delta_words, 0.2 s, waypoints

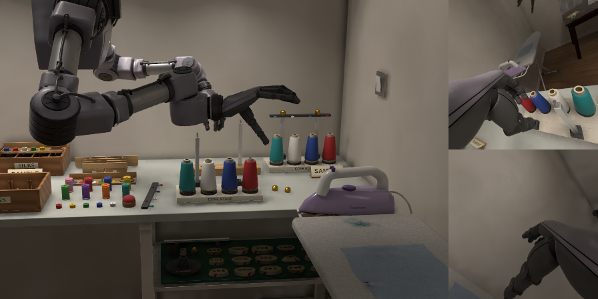R 131 285 1313, 82 57 -10, 57 -81 10, 96, tips 15 -12 123, 26 105 124, 5 106 125, -16 106 122, -40 102 103. L -40 462 2001, 7 99 -14, -63 15 76, 38, tips 15 -19 124, 23 -73 125, 5 -71 125, -11 -39 63, -27 -38 57. Base. Camera 704, 0 26 96, 100 -1 0

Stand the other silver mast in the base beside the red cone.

R right 0 tipaway 0t500500500i500500500r500500500 L right 28 up 8 away 18 tipaway 1 ccw 10 open 7t499503500i500497500m500496500r500500502l500500502 B500500500
